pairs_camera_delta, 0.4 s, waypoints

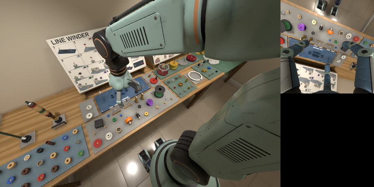R -77 8 475, 1 59 80, -92 32 -22, 95, tips 0 -61 146, 46 27 146, -46 27 146. Base. Camera 669, 0 -60 -80

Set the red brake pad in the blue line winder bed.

position x=-87 y=+120 z=+33 rotation rx=-0.2 ry=+4.0 rz=+6.1 grip=-21 thumb thumb_x=+0 thumb_y=+13 thumb_z=+0 index index_x=-9 index_y=-6 index_z=+0 middle middle_x=+9 middle_y=-6 middle_z=+0
